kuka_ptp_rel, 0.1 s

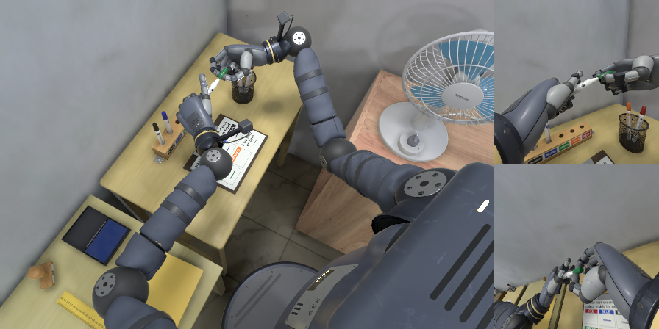R joints 35 19 16 80 82 -90 25, 597 -238 249, -16 96 -22, 99 15 -6, 2, tips 18 34 106, 18 57 109, 7 45 63, -11 43 56, -22 42 51. L joints 63 4 -86 84 -17 -54 120, 616 -199 186, 50 -63 -60, -82 -11 -56, 0, tips 62 -95 83, 23 -43 55, 5 -47 63, -12 -44 55, -29 -45 53. Torso joints 643. Base. Camera 192 112 869, 28 -34 -90, -72 -70 4

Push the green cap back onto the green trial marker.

R: GRIP(0.0)
L: PTP_REL {A1 0.09, A2 -0.54, A3 0.11, A4 -0.68, A5 0.09, A6 0.16, A7 -0.10}
